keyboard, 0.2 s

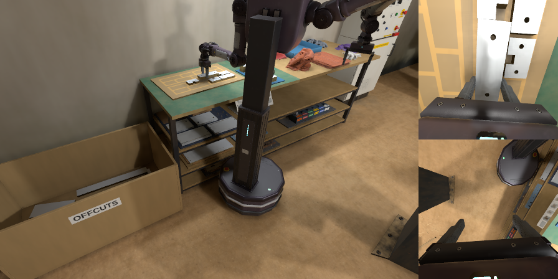R 845 497 1362, 0 100 0, -82 0 57, 110. L -36 741 1814, 0 100 0, 52 0 -85, 54. Base. Camera 1635, 0 61 79, 100 0 0

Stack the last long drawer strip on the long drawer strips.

L> d29 r13 w16 x10
